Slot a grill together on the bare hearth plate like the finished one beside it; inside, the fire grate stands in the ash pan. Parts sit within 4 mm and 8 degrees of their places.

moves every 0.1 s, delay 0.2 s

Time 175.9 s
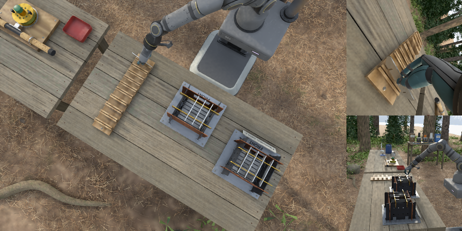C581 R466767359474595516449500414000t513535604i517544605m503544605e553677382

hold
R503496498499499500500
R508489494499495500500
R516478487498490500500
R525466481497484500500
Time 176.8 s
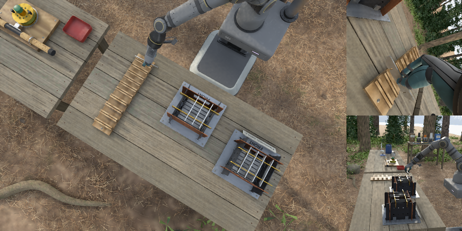C581 R474756352471595507466497406000t513535604i517544605m503544605e558671384

R532465472497475500500
R529472472498475500500
R526481472498475499500t503532480i499479488m502488493
R524487472499475499500
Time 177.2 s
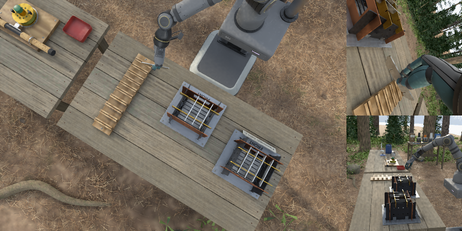C581 R485742343470595495493492401000t513535604i517544605m503544605e565664388

R523492472499475499500
R522496471499475500500
R521498471500476500500
R520499471500476500500
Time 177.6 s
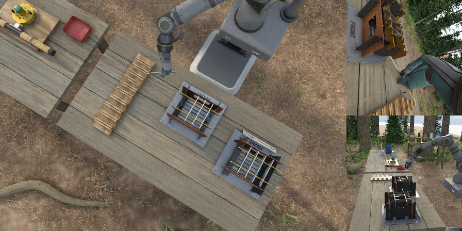C581 R493738333474595485521491403000t513535604i517544605m502544605e566664387

R520499472500476499500
R520499472500475499500
R520500472500475500500
R520499471500475500500
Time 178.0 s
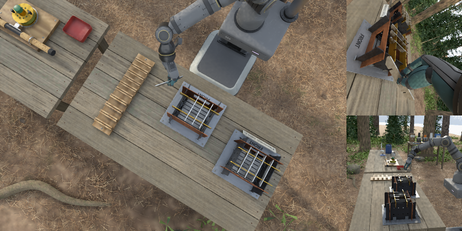C581 R500737323479595479547491412000t513535604i517544605m502544605e563667384

R520499472500476500500
R520499472500476500500e491521481
R520499472499476500500e491523479
R520500471500475500500
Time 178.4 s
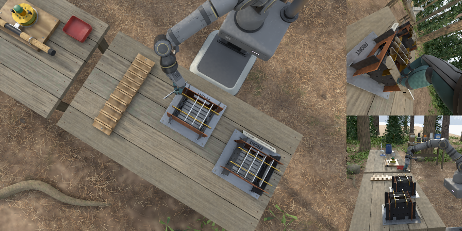C581 R507737314485595474570491429000t513535604i517544605m502544605e559673379

R518502474500478500500
R515507478500481499500
R510508485499487499500
R506506492
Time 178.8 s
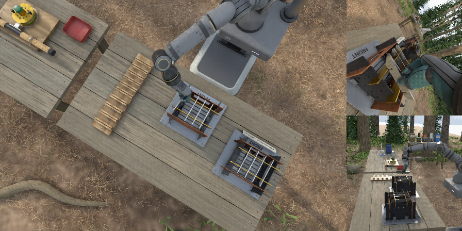C581 R514738303494595471588491453000t513535604i517544605m502544605e556683371

hold
hold
R500500500t502532481
hold
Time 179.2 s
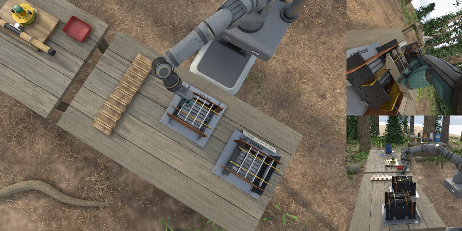C581 R516739301496595470591490459000t513535604i517544605m502544605e554686370

hold
R500502501
R501503501
R501505501
R501505500
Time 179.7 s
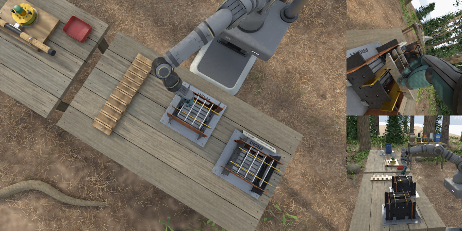C581 R516740301496595470591490459000t513535604i517544605m502544605e554686370

R500506500
R500506500
R500506501500500501500
R500506501
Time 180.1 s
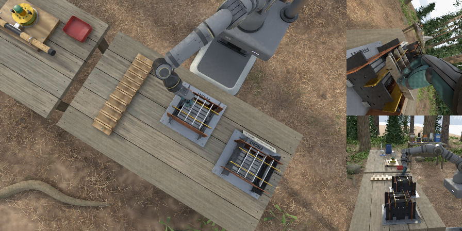C581 R516742301496595470591490459000t513535604i517544605m502544605e555686370

R500506500
R500506500
R500506500
R500506500
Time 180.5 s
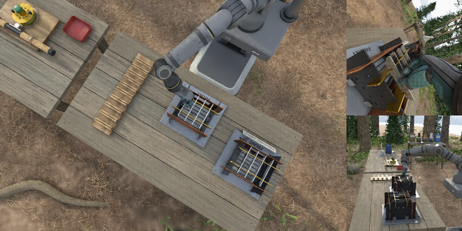C581 R516744301495595470591491459000t513535604i517544605m502544605e555686370

R500506500m502487492
R500506500
hold
hold
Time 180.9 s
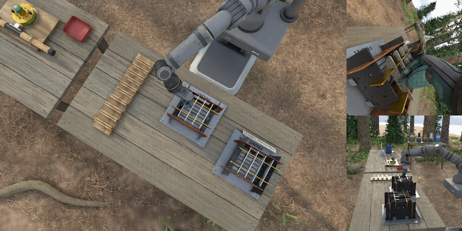C581 R516746301495595470591491459000t513535604i517544605m504544605e554687369

hold
R499501501t500517493i499489495m499494497
Rt499500500i500499500m499500500
Rt500499500i500501500m500501500
R500499500t500499500i501502500m501502500
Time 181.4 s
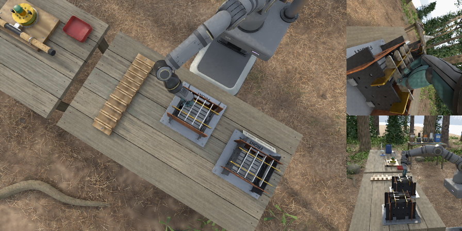C581 R516747301495595470591491459000t513534604i517545605m505544606e554687369

R500491500t500499499i500502499m501502499
R499480501t500498500i500502500m501503500
R497468506t500492500i500508500m500507500
R494461515m499507500
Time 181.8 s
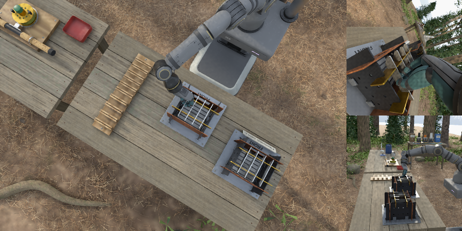C581 R516746301495595470591491459001t513533604i517547605m505547605e554687369

R487464532t500494500i500505500m498505500
R481472548
R477480559
R475483563
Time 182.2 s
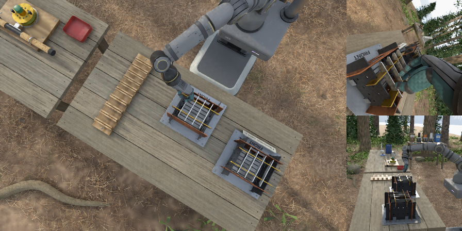C581 R514734307495595470591491459015t513525604i517554605m504553605e555683372

R475484563
R476484561
R480487553
R484490542
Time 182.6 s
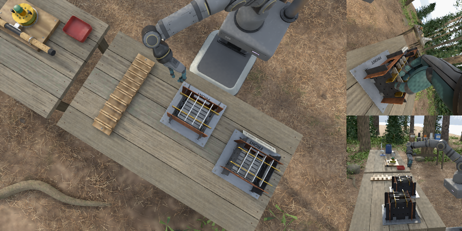C581 R506728328495595469591491459016t513525604i517554605m504553605e554677381

R490494526
hold
R498499504
hold
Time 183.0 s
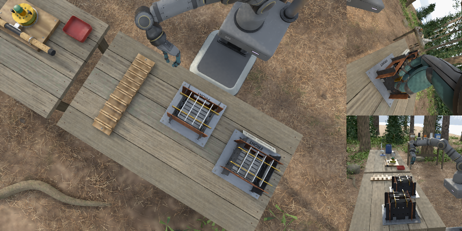C581 R501725342495595469591491459016t513525604i517554605m504553605e552675387

hold
hold
hold
hold
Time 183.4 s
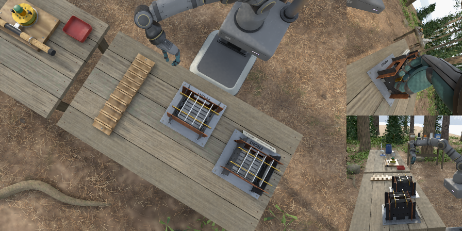C581 R500725342495595470591491459016t513525604i517554605m504553605e552675387

hold
hold
hold
hold
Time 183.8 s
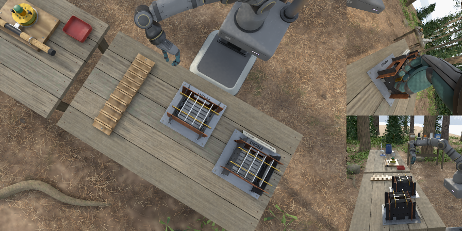C581 R500725342495595470591491459016t513525604i517554605m504553605e552675387

done
